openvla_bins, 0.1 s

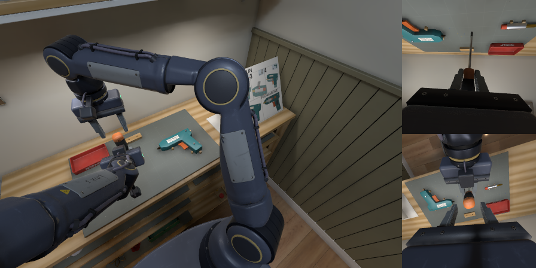R -264 -11 525, 0 65 76, -91 31 -26, 55. L -261 63 603, -33 -19 92, -91 31 -27, 26. Base. Camera 1488, 0 -65 -76

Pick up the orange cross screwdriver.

128 129 129 128 128 128 115 128 128 128 128 128 128 0 128 128 128
